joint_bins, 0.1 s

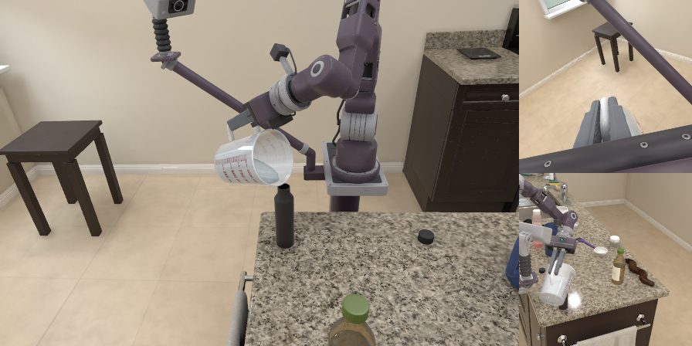R joints 13 6 -3 130 -55 79 -42, 245 -282 1188, -49 -70 -52, -82 58 0, 12. Camera 974 -159 1503, -85 -10 -52, -8 100 -6

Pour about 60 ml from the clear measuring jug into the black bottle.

125 130 130 128 127 134 133 1
